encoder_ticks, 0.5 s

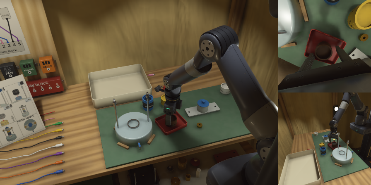R joints -20 57 80 0 42 -32, 526 172 865, 0 0 -100, 79 -62 0, 75. Torso joints 582. Base. Camera -299 498 1761, 75 -16 -64, -24 -97 -5
1819,2702,2961,2048,2526,1685,75,582,0,0,2048

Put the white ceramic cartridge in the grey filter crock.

1938,2636,2943,2049,2610,1566,75,582,0,0,2048
